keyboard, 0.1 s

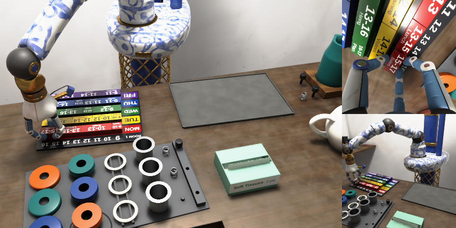R -346 672 671, -2 100 8, 14 9 -99, 30, tips 0 -32 147, 16 9 147, -15 9 146. Base. Camera 706, 1 66 75, 100 -1 0

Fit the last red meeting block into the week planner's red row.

> z4 thumb 0 -8 2 index 8 6 1 middle -7 6 1
